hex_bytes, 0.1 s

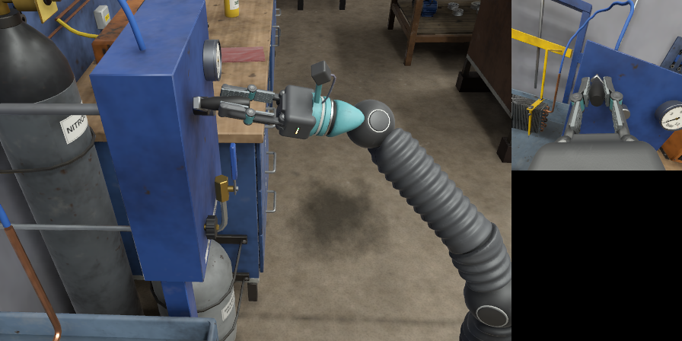R -51 357 638, -97 -23 -3, 5 -36 93, 22. Camera 1711, -2 61 79, 100 3 0

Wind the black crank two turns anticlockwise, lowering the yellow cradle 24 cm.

80B80B7FC8257F28FD8F3
